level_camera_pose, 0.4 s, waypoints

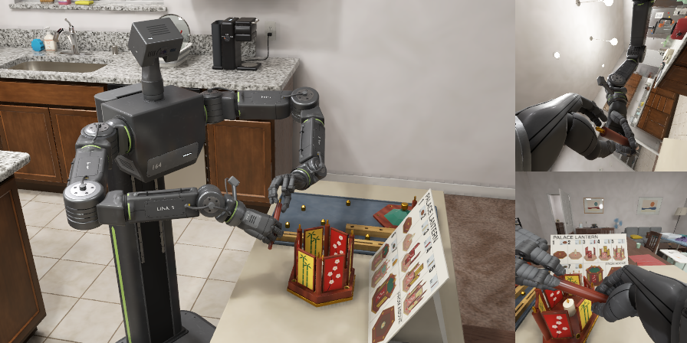R 31 751 1218, 42 75 51, 82 -7 -57, 0, tips 13 32 104, 20 45 105, 5 46 104, -8 34 55, -17 33 49. L 43 704 1279, -21 46 -86, 54 79 29, 31, tips 12 -18 105, 20 -61 106, 5 -61 105, -8 -34 56, -18 -33 50. Base. Camera 979, -1 43 90, 100 2 0
R508688555542575551582493443000t500500500i500500500m500500500r500500500l500500500 L511676570479546414554579529031t500500500i500500500m500500500r500500500l500500500 B500500500

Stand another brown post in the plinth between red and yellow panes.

Rt500501500i500499500r500500499l499500499 L511676570478546414555579528009t501489500i498511500m498513500r499500500
